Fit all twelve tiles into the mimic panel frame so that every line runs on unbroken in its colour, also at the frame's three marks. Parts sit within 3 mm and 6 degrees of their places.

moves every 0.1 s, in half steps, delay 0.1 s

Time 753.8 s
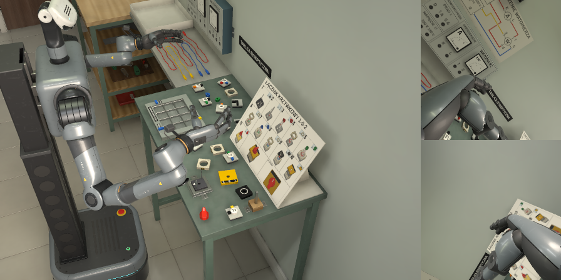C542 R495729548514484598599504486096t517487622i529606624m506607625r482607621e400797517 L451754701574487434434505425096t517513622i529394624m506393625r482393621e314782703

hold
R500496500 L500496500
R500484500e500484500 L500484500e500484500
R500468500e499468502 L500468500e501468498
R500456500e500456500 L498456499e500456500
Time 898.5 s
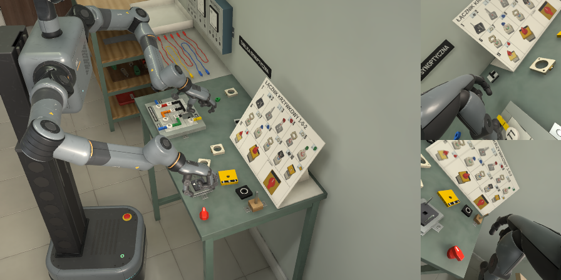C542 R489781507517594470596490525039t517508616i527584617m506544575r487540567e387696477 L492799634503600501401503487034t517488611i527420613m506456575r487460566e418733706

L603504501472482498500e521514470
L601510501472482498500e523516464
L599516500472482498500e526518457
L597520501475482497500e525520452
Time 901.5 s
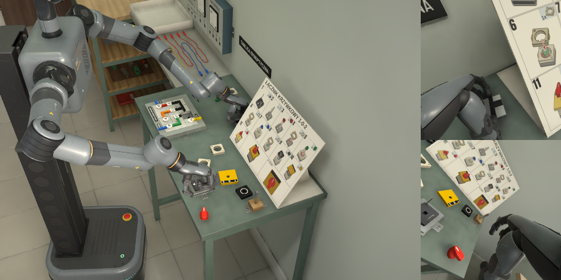C542 R489781507517594470596490525039t517508616i527584617m506544575r487540567e387696477 L528814633509595469406498466026t517483608i527425608m506456572r487460564e426743687

Lt501493499i500506499m500500497r500500497
Lm500500497r500500497
Lm500500497
Lm500500497r500500497
L500498500
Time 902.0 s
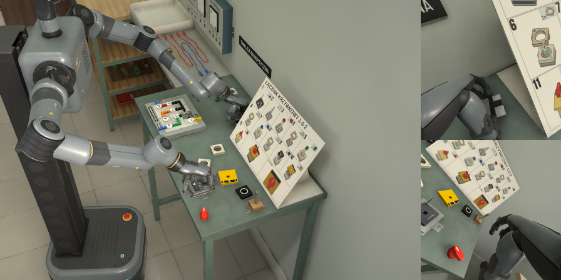C542 R489781507517594470596490525039t517508616i527584617m506544575r487540567e387696477 L528814633509595469406498466025t517482608i527425609m506456569r487460561e426743687

L500492500m500500497r500499497
L499482502
L493474506500504500500m500500497r500499498
L488470512499512502500
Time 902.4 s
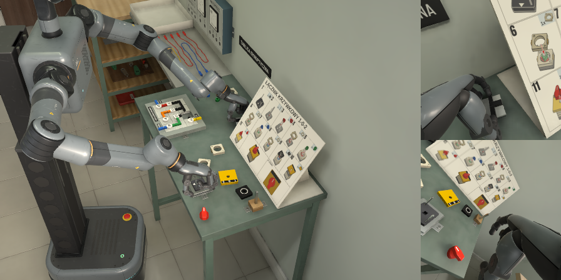C542 R489781507517594470596490525039t517508616i527584617m506544575r487540567e387696477 L528811634509595469406498466025t517482608i527425609m506456565r487459558e426743688

L481476522499522502500
L475486530500530500500m500499499r500499499e488466550
L470494532499534502500e486464549
L470496532499534502500e488466541
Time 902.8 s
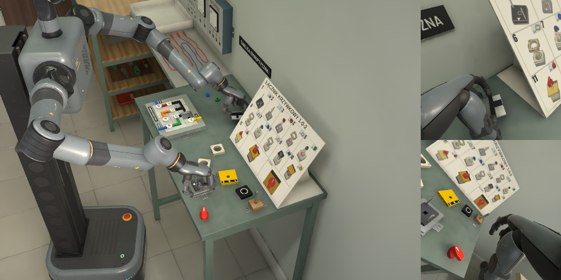C542 R489782507517594470596490525039t517508616i527584617m506544575r487540567e387697477 L523807639503595468401497483025t517482608i527425609m506455564r487458557e424737696

L470502532499534502500
L472506531499534502500
L477512525499528502500
L484520519499520502500
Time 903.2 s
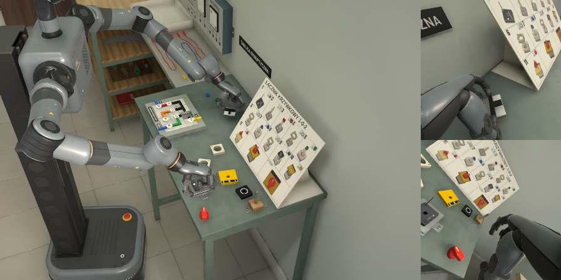C542 R489781507517594470596490525039t517508616i527584617m506544575r487540567e387696477 L516808645494594468400496509026t517482608i527425609m506455563r486457556e421730704

L493522510
L497522503
L498518499502500501500
L500512500
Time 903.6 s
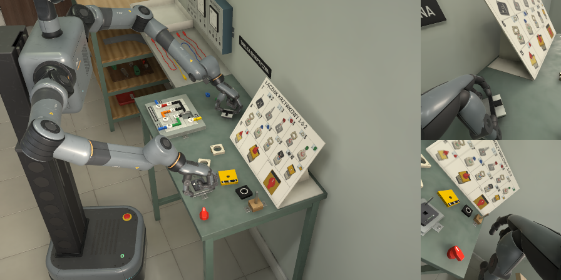C542 R489781507517594470596490525039t517508616i527584617m506544575r487540567e387697477 L514813647491594468401495515026t517482608i527425609m506455563r486457556e421730704

L500508500
L498508499
hold
hold
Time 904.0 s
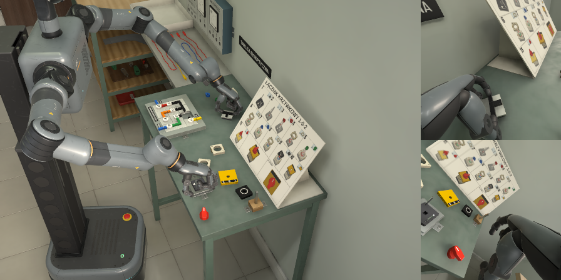C542 R489781507517594470596490525039t517508616i527584617m506544575r487540567e387696477 L514814647491594468401496515026t517483608i527425609m506455563r486457556e421731704

Lt501495499i500505499
L500502500t500498500i500502500
Lt500501500i500499500
Lt500501500
Lt500502500i500498500
Lt500503501i500498501
L500500500i500498502
Lt500502501m500500501r500500501
Lm500501505r500501505
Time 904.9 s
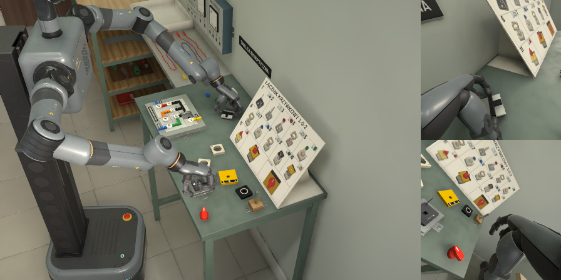C542 R489781507517594470596490525039t517508616i527584617m506544575r487540567e387697477 L514814647491594469401495515031t517486609i527421610m506455563r486457556e421731703

L500498500m500500506r500503506
L500494500m500500506r500502507
L500486500m500500506r500501505
L500474500m500501505r500500504
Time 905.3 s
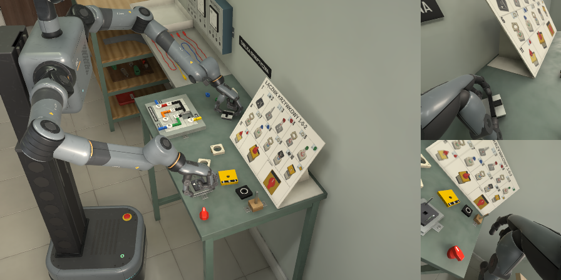C542 R489781507517594470596490525039t517508616i527584617m506544575r487540567e387697477 L514813647491594469401495515032t517486609i527421611m506455570r487460563e421730704

L500452500m500501504
L499432502t500503504i500497503r500500502
L496414505501498498500t500505507i500495506e489450528
L492400507503496499500
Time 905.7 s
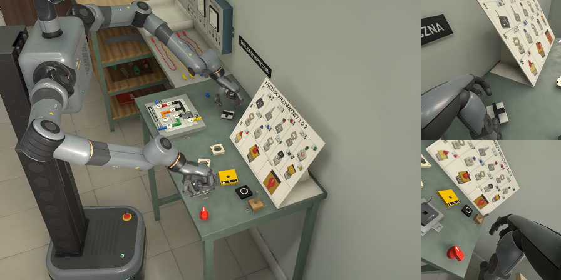C542 R489781507517594470596490525039t517508616i527584617m506544575r487540567e387696477 L514802647491595469401496515033t517488611i527419612m506457574r487460566e420726707

L487394514507494499500
L483394518510490498500
L477396527512486497500
L471402533515484496500
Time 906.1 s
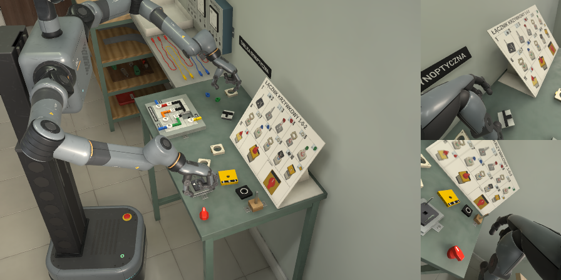C542 R489781507517594470596490525039t517508616i527584617m506544575r487540567e387696477 L512779651495596474400497508038t517491616i527416617m506457574r487460567e416714714

L466408539519480498500e463444527
L461416546523476498500e467444520
L459428550525474498500
L459440551525472498500
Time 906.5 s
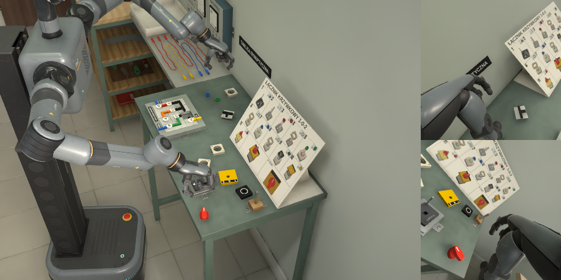C542 R489781507517594470596490525039t517508616i527584617m506544575r487540567e387697477 L504759660502599488400501491038t517491616i527416617m506457574r487460567e408702720

L459452551526472501500
L459460551526472501500
L460468552525472503500
L460474552526472505500
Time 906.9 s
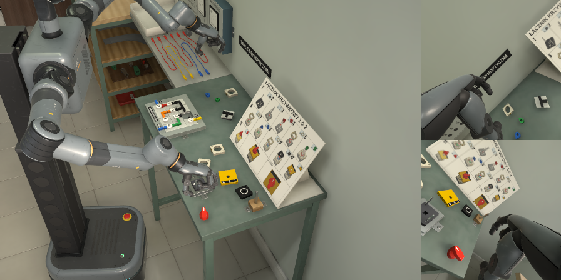C542 R489781507517594470596490525039t517508616i527584617m506544575r487540567e387697477 L495749672503600507405505471038t517491616i527416617m506457574r487460567e401696722

L460480552528472506500
L461486550525474507500
L466492544521476507500
L474496537519480507500
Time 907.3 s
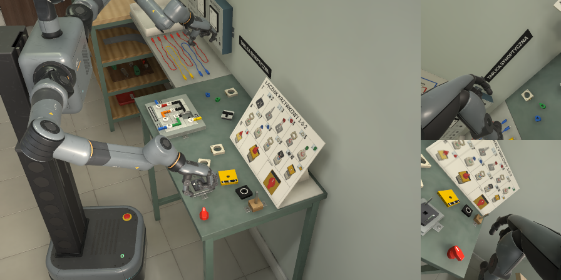C542 R489781507517594470596490525039t517508616i527584617m506544575r487540567e387697477 L486744684496597525412509453038t517491616i527416617m506457574r487460567e399693723

L482498525513486506500
L489500515507492503500
hold
hold
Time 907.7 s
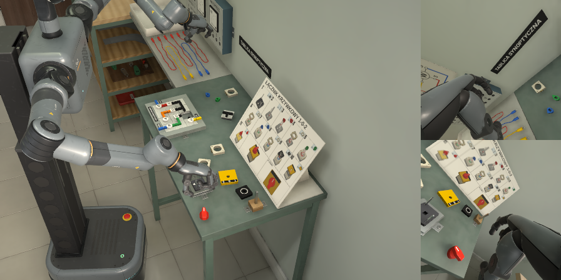C542 R489781507517594470596490525039t517508616i527584617m506544575r487540567e387697477 L482744689491594532416510446038t517491616i527416617m506457574r487460567e399693723

hold
R502498510t500506493i499494493
R503496521500496500500t500511492i499489492
R508498544500492500500t500511493i499489493
R512500565501490498500t500510497i499490497 L499500502
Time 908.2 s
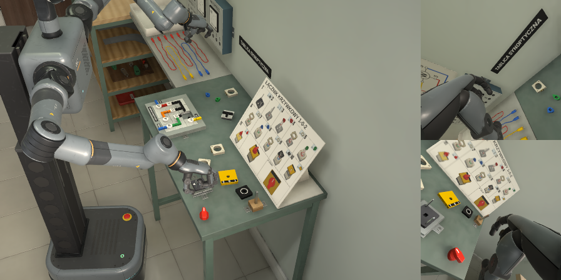C542 R489781509518594471596490526031t517514611i527578612m506544575r487540567e388697477 L482744689490594533416510446038t517491616i527416617m506457574r487460567e399693723

R515502586499488497500t500510499i499490499e538528504
R516502602499486497500t500510500i499495500e549532509
R517502607499484497500t500507500i499495500
R517504605498484499500t500495499i500499499
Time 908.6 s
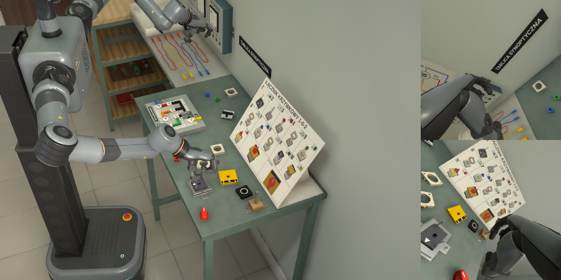C542 R492781527522594472593489534013t517526608i526566609m506544575r487540567e396703478 L482744689491594533416510446038t517491616i527416617m506457574r487460567e399693723

R517504605500484500500t501496499i500496499m500500498r500500498
R517506605501484498500t500498500i500498500m500500501r500500501
R517504605499484497500t500502500m500500501r500500501
R517506607499484497500t500504500r500500501e560536541
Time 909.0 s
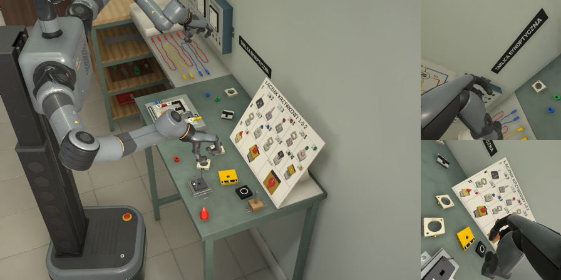C542 R496782550525593475588488545012t518525607i525563608m506544574r487540566e408713484 L482744689490594533416510446038t517491616i527416617m506457574r487460567e399693723

R517508607501484498500t500501500i500499500e560534547
R517508607501484498500t501503499i500497499m500500498r500500498e557534553
R517510605499484497500t500499500i500499500m500500499r500500499e556532559
R517508605500484496500t500502499i500498499e550528558
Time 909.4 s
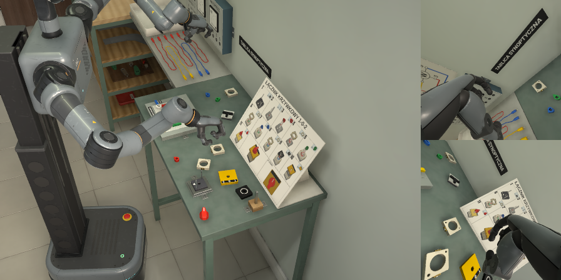C542 R500784573529593477582488556009t518528607i525562609m506544575r487540567e422721494 L482744689491594533416510446038t517491616i527416617m506457574r487460567e399693723

R516510604502484496500t499501501i500502501m500500501r500500501e546528563
R516512604501484498500e543526569
R518512603501484498500e541524574
R518516603501484498500e535522576
